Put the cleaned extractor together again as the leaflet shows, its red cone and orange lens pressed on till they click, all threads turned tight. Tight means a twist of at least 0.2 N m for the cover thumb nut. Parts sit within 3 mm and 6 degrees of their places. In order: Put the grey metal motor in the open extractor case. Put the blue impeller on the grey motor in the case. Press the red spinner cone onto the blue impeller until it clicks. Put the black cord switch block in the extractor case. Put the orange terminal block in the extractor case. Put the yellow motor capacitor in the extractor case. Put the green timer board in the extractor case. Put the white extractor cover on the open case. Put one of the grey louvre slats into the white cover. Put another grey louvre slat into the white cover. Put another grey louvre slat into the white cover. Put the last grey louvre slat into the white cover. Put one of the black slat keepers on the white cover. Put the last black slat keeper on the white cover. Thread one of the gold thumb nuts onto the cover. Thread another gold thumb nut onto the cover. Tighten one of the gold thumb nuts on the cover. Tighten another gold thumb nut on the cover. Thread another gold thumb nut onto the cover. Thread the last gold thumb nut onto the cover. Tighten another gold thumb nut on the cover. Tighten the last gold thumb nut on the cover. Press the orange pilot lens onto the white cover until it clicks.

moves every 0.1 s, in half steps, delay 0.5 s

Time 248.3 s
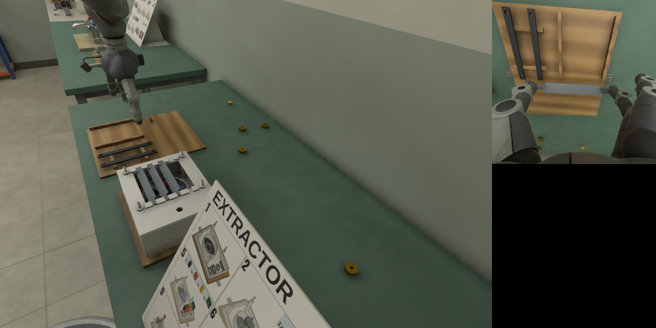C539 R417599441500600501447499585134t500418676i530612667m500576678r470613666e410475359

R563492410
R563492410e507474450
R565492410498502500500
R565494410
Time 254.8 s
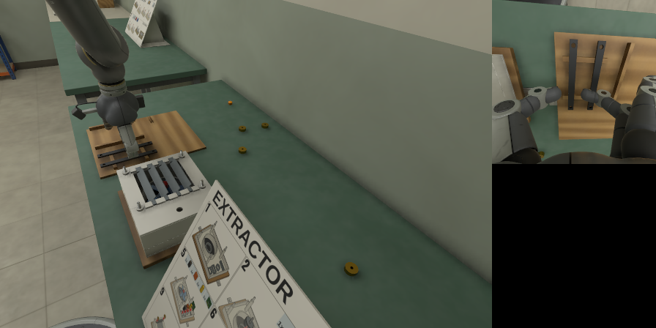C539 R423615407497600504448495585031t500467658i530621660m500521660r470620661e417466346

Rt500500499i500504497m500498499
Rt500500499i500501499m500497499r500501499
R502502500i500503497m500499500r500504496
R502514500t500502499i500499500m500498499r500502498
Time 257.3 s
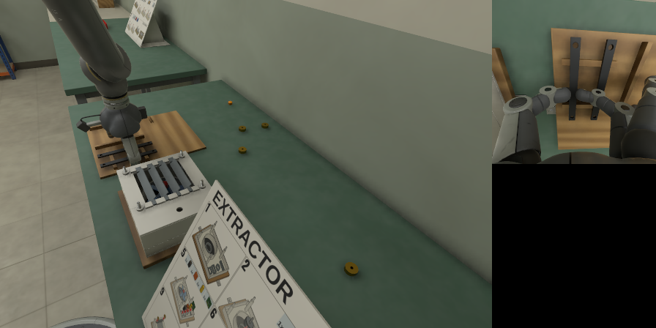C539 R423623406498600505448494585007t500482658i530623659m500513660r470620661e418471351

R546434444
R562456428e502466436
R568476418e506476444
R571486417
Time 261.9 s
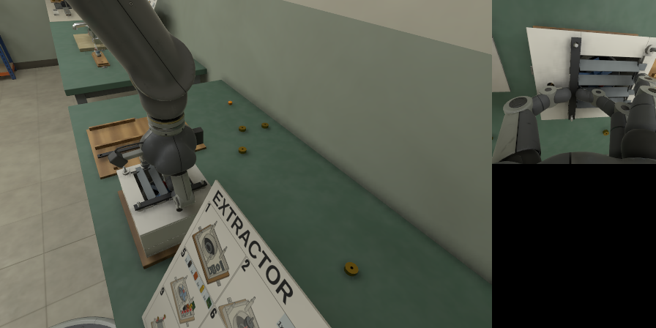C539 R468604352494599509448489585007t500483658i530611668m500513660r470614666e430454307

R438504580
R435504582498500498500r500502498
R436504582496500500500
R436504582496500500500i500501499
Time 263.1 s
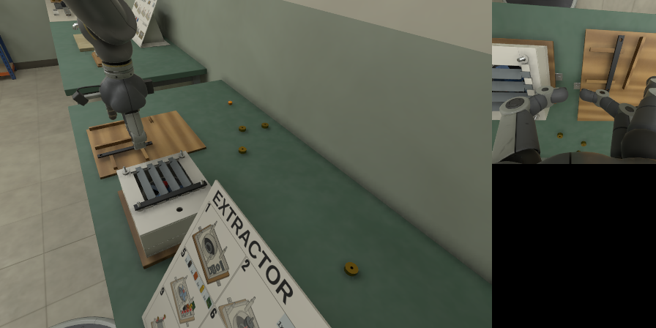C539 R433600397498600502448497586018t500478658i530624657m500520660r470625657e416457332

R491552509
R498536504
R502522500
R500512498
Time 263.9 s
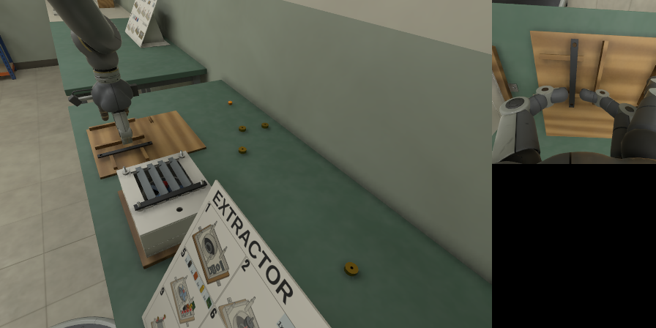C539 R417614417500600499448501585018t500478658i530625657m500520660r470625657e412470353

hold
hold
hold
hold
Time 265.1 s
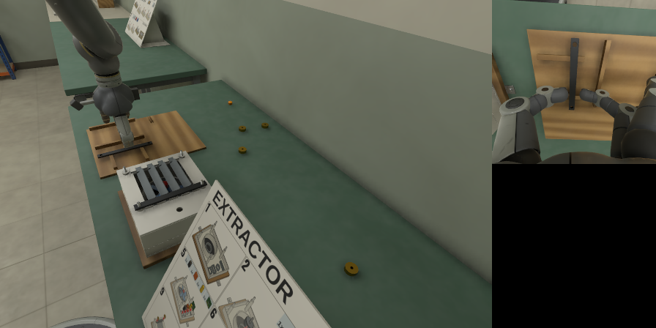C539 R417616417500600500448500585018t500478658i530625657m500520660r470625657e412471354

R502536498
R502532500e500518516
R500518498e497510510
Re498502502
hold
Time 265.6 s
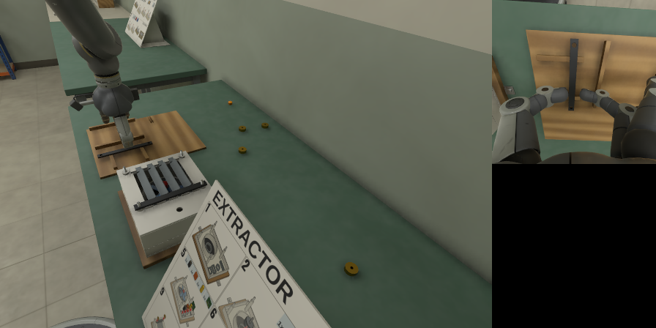C539 R416617417500600500448500585018t500478658i530625657m500520660r470625657e412471355

hold
hold
R500500500
Rt500505500m500495500
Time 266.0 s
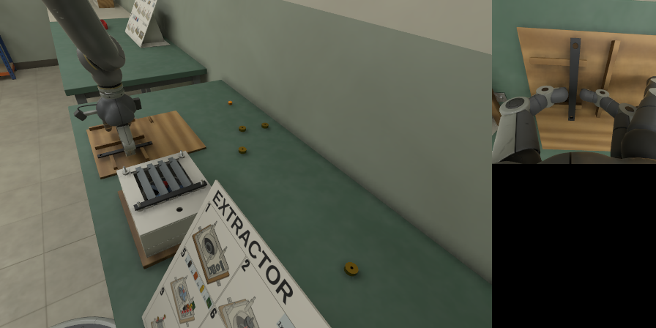C539 R417623417500600500448500585018t500478658i530625657m500520660r470625657e412475358

hold
Rm500495500
Rt500504500m500494499
Rt500503500
Rt500503500m500495500
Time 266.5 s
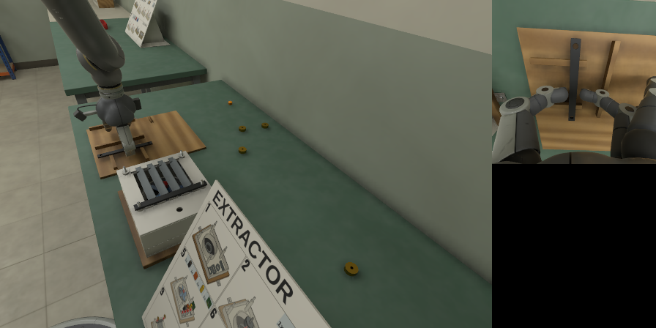C539 R417623417500600500448500585018t500478658i530625657m500520660r470625657e412475358

Rt500500499i500499501m500498499r500499501
Ri500494505m500497498r500494505
R500492500i500493506r500493506
R502472498t500503499i500492506m500496499r500492506
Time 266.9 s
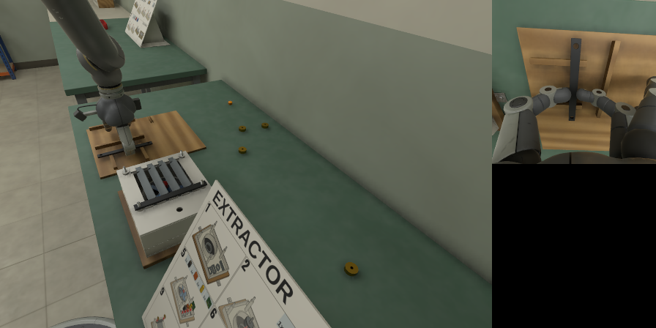C539 R417623417500600500448500585007t500483658i530625657m500514660r470625657e412475358

R514456485i500492506m500497499r500492506
R534448463i500493505r500493505
R552448443500500502500
R563450432
R565452428
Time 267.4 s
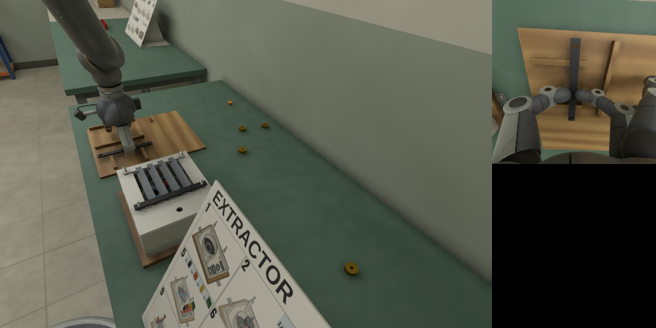C539 R417623417500600500448500585007t500482658i530620660m500512660r470621660e412475357

R565452428
R565454430
R567454430
R567458430i500499501r500499501
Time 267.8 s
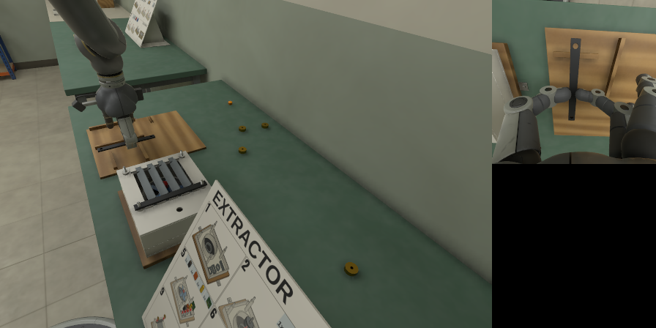C539 R422613412500600500448500585006t500483658i530613666m500512660r470613666e414466347

R563466430
R548486446
R523516474
R507528495
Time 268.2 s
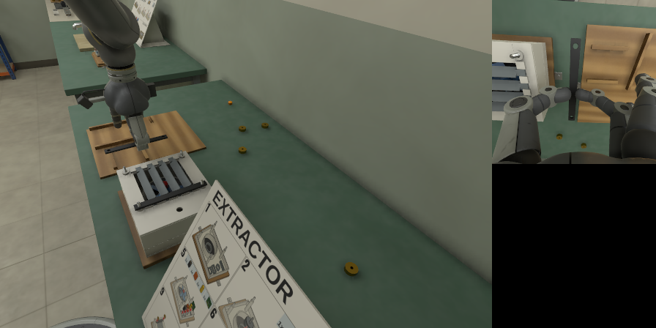C539 R438601394500600501448499585006t500483658i530612667m500513660r470612667e417458332

R502522502
R500510500
hold
R500502500
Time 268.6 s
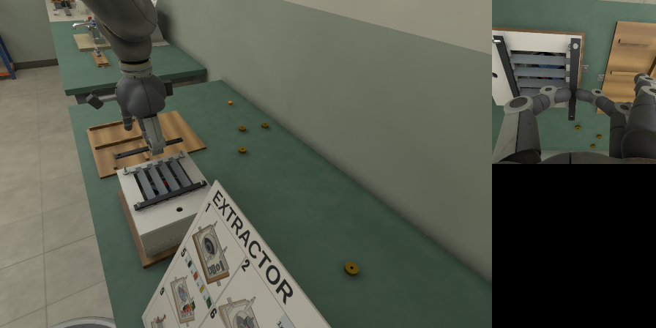C539 R451594380499600501448499585006t500483658i530611668m500513660r470611668e418453321

hold
hold
hold
hold
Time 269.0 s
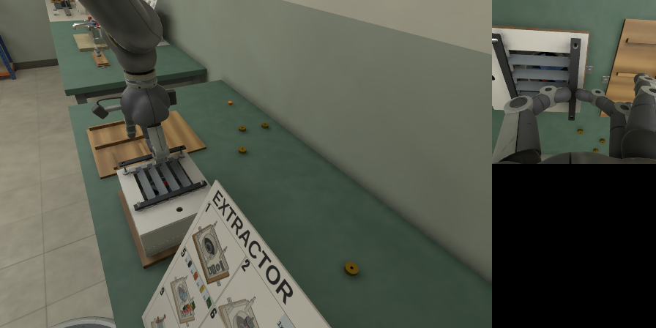C539 R452599379499600500448500585006t500483658i530611668m500513660r470611668e421455323

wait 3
R498500500
hold
hold
R500504500
R500508500
R500512500
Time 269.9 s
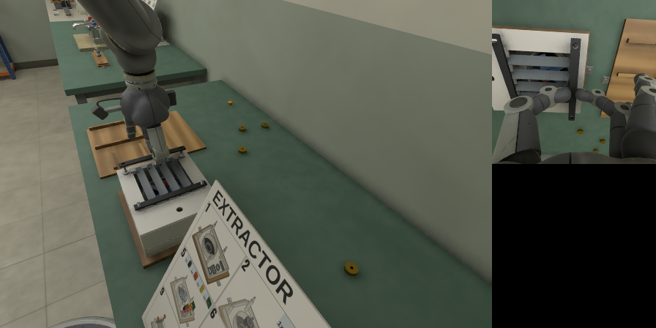C539 R452599379500600500448500585006t500483658i530611668m500513660r470611668e421455323

R500518500
R500522500
R500514500
hold
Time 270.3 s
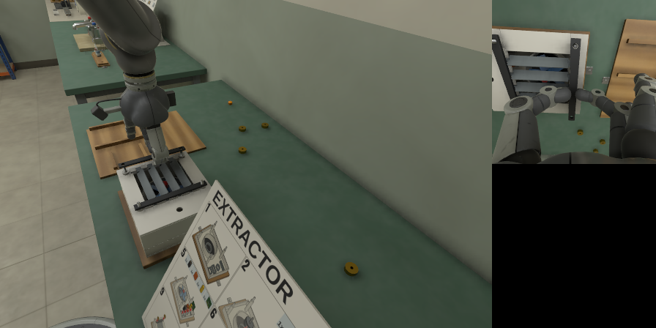C539 R451600379500600500448500585006t500483658i530611668m500513660r470611668e421455323

R498500500
hold
R500500500t500502498m500498499
R500498500t500501500m500499500
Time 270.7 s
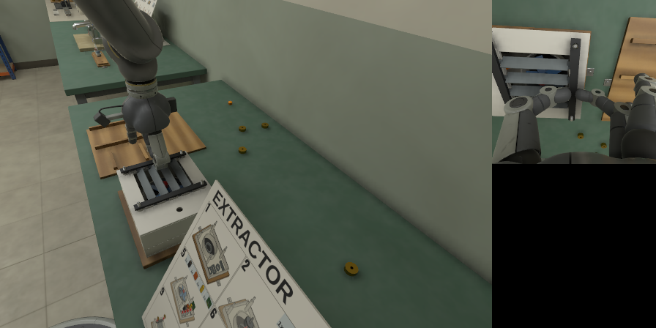C539 R451604379499600500448500585006t500483658i530611668m500513660r470611668e423457325

Rt500499500m500501500
R500496500t500497500m500502500
R500492500t500496500m500504500
R502474500t500490500i500506496m500511500r500506496
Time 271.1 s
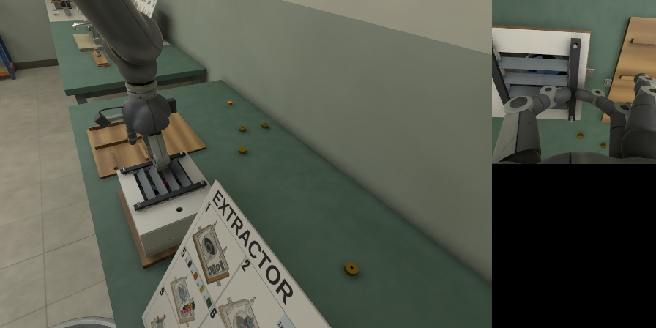C539 R451604379500600500448500585006t500483658i530611668m500513660r470611668e423457326

R508456505t500487501i500509493m500515500r500509493
R528450523i500510492r500510492
R552462543500500500500i500508493r500508493
R567492557t500497500i500506495r500506495
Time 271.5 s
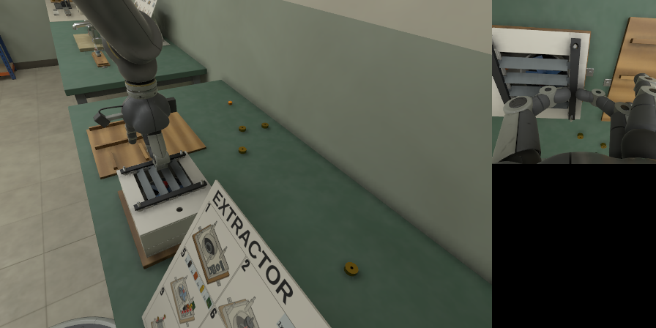C539 R451603379500600500448500585009t500482658i530611668m500514661r470611668e423457325

R574520562t500499499
R574532564
R574532564e547556553
R576532564
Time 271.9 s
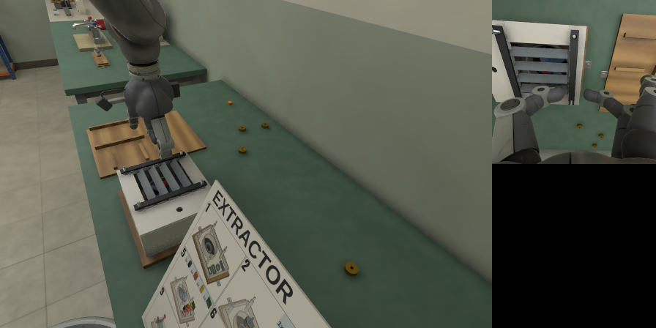C539 R455594383500600501448500585034t500470659i530620661m500528661r470620661e420455322

R576532564
R574532564
R576532564
R576532564
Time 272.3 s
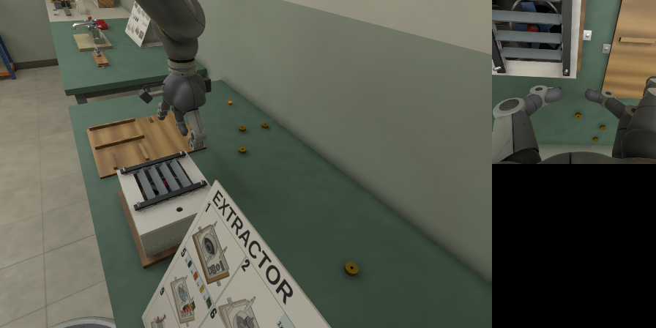C539 R471598397499600500448500585037t500468658i530624657m500529661r470624657e431464331

R574532562
R565538555
R552544543
R530542525
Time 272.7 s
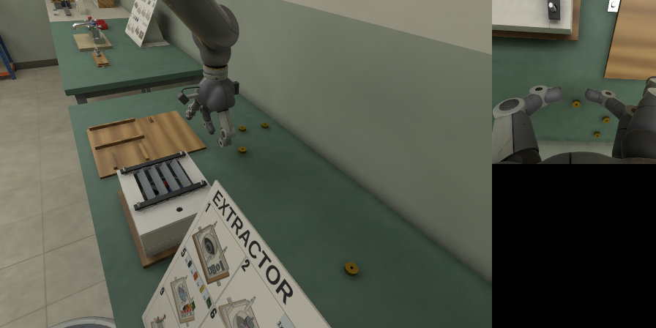C539 R488605411499600499448500585037t500468658i530624657m500529661r470624657e441479342

R509532509
R500518500
R500510500
R500506500
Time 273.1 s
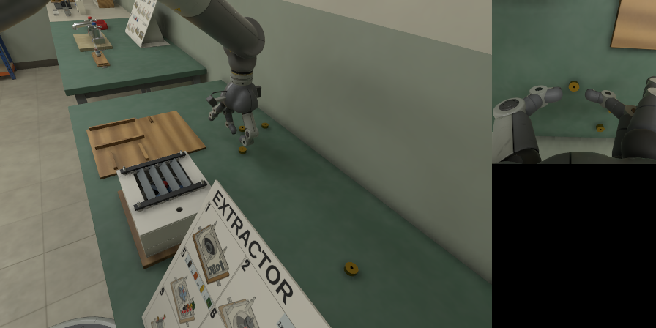C539 R503613423499600499448500585037t500468658i530624657m500529661r470624657e449499352

hold
R500500500
hold
hold
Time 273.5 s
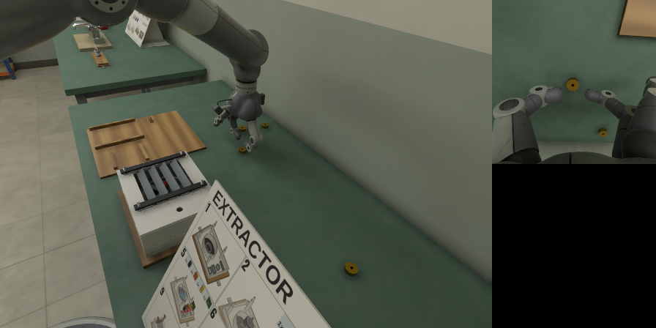C539 R505619425500600500448500585037t500468658i530624657m500529661r470624657e451508355

hold
hold
hold
hold
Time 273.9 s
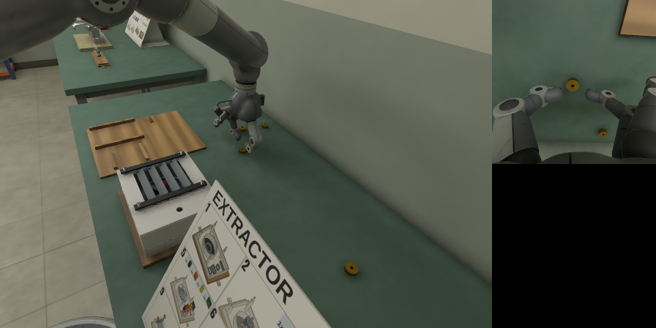C539 R505620425500600500448500585037t500468658i530624657m500529661r470624657e451508355

R500500498
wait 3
R502514498
R502530496500498498500
R502538496
R500532498
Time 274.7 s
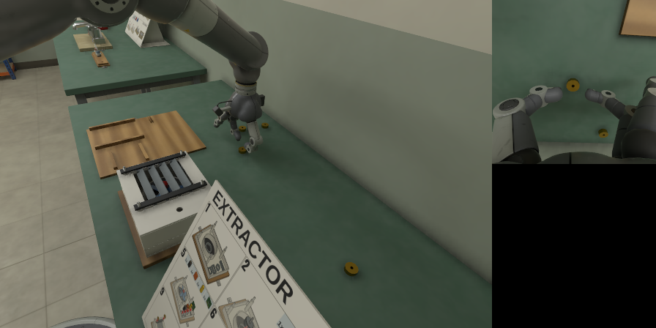C539 R505620425500600500448500585037t500468658i530624657m500529661r470624657e451508354

R500518500
hold
R500500500
hold
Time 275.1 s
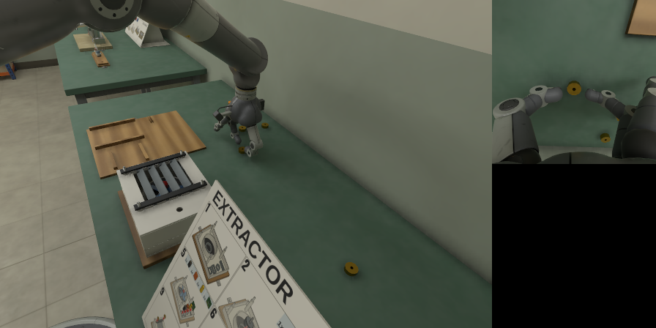C539 R506624425500600500447500585037t500468658i530624657m500529661r470624657e451510355

Rt500505500m500495500
Rt500506500
Rm500495500
Rt500504500m500495500
Rm500495500
Rt500502500m500495500
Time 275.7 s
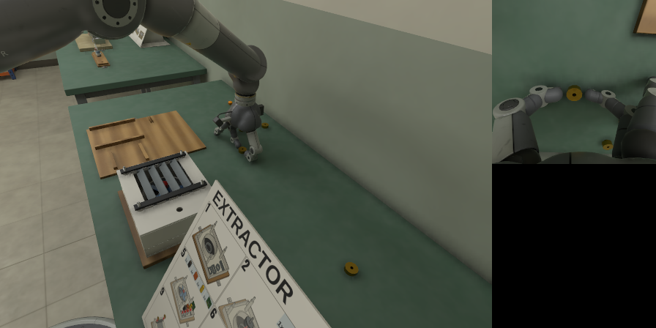C539 R506628425501600500447500585037t500468658i530624657m500529660r470624657e452512355

Rt500499500m500499500
Rt500500499i500499501m500497498r500498501
R500498498i500493505m500496498r500493506
R500482498t500503499i500493506m500495498r500493506
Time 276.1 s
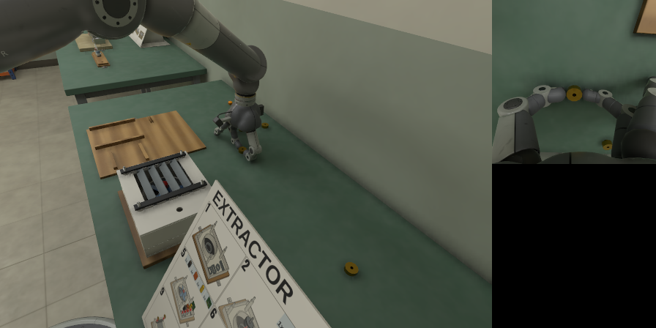C539 R506628425501600500447500585027t500474658i530624657m500524660r470624657e452512355

R500460500t500503499i500492506r500492506
R500434500i500492506r500492506
R498416500i500492506r500492506
R492404495500496500500i500492505r500492505
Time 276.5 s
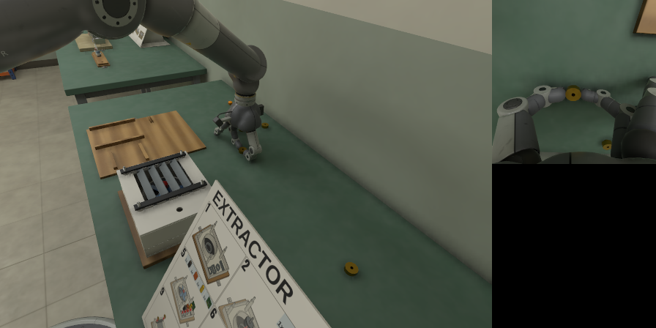C539 R506628425501600500447500585024t500474658i530624658m500521660r470623658e452512355

R481404486500488502500i500493504r500494504
R459424468498470502500
R437452449498454500500r500498501
R424476438498444500500
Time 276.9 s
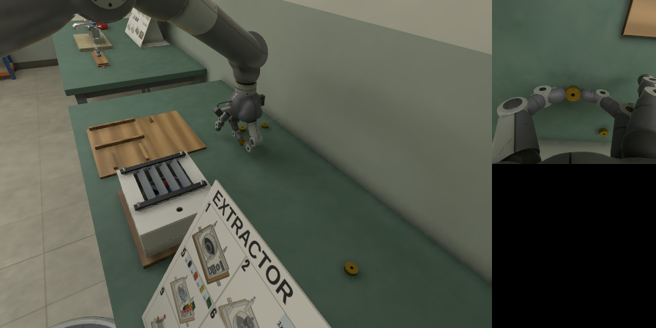C539 R506617425501600501447500585022t500474658i530614665m500520660r470614666e451507354

R418486436498440502500
R418492435498440502500
R418494436498440502500
R418494434500440502500
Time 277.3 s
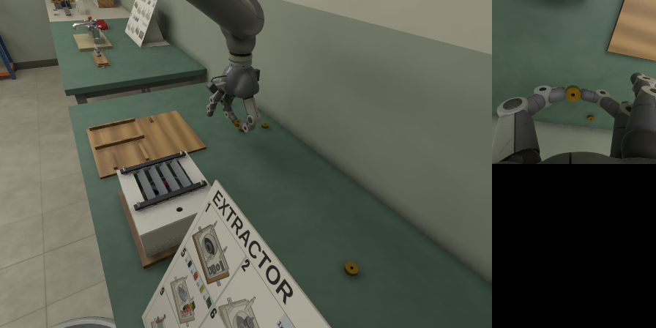C539 R499599420501600501434500575022t500474658i530606670m500520660r470607670e447491348

R418494434500440502500
R418492434498438502500
R418492435498438500500
R418494435498440502500
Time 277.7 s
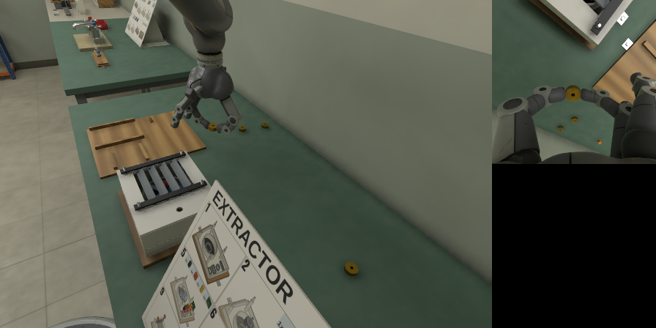C539 R482596405501600501408501538022t500474658i530606670m500520660r470606671e441474336

R418494435498440502500
R420492436498440502500
R420494436498442502500
R429504443500448502500
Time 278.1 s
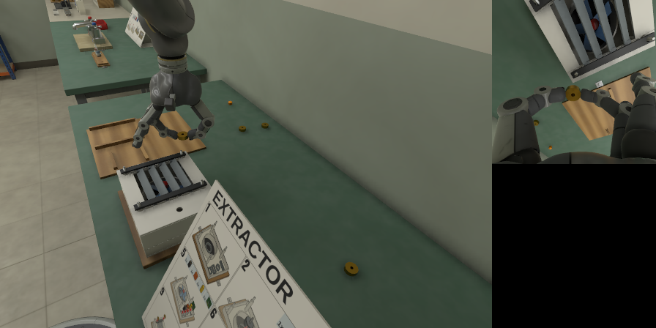C539 R464595391501600501400501492022t500474658i530606670m500520660r470606671e434462324

R443516452500458502500
R469526473498476502500
R489528493
R500522502
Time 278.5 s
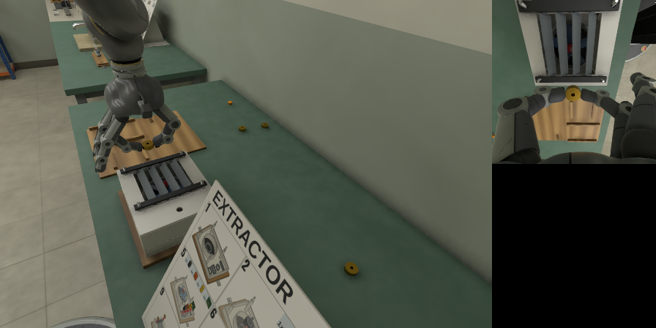C539 R446593377501600500414501448022t500474658i530606670m500520660r470606671e424453313

R500512502
R500504500
R500502500
hold
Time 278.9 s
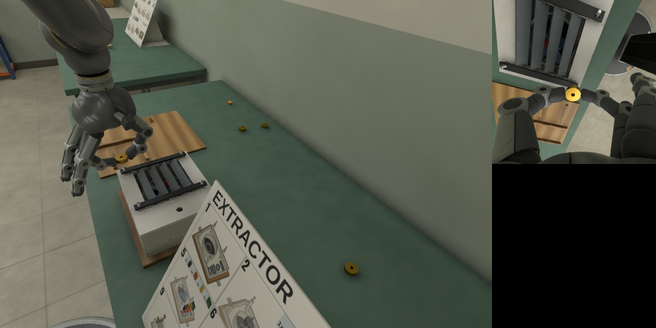C539 R436597368501600500431501428022t500474658i530606670m500520660r470606671e419450309

hold
hold
hold
hold
